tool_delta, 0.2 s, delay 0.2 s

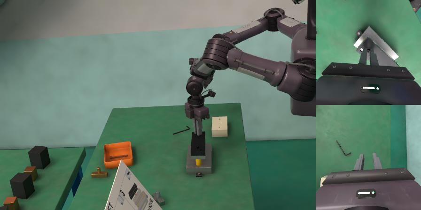R 81 895 2145, -54 81 23, 0 -28 96, 26. L 80 942 1814, 0 100 0, 53 0 -85, 8. Base. Camera 1053, -4 41 91, 100 9 0

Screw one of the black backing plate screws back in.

R500500500 L501500501500500520515 B500500500
